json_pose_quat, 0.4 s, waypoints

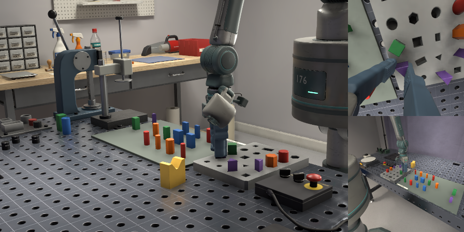R 552 101 42, 1 2 -100, 29 96 3, 24. Base. Camera 1148 1090 425, -41 -88 -24, -90 43 -4
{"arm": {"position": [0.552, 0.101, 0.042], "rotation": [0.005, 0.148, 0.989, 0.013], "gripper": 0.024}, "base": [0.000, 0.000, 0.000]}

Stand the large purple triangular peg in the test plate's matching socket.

{"arm": {"position": [0.552, 0.101, 0.040], "rotation": [0.004, 0.148, 0.989, 0.012], "gripper": 0.039}}
